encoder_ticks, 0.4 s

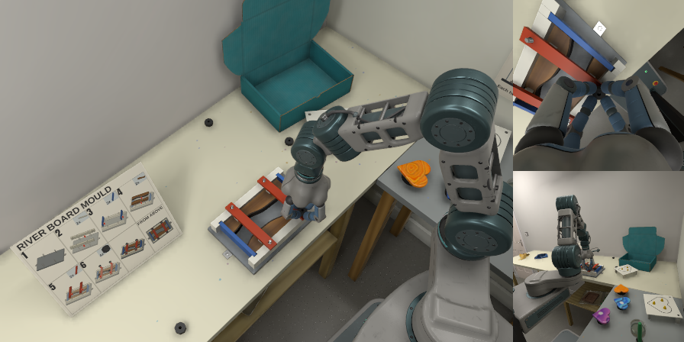R joints 56 -81 20 120 0 40 -154, 457 6 71, 0 0 -100, -100 2 0, 17, tips 0 -18 157, 19 0 157, 0 18 157, -17 0 156. Torso joints 523. Base. Camera 111 435 1049, 43 -35 -83, -65 -76 -1
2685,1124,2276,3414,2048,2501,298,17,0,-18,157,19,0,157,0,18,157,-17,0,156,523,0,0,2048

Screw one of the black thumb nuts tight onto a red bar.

2655,1159,2264,3433,2046,2496,815,2,-1,-2,149,-4,1,143,-2,-6,142,2,1,146,523,0,0,2048
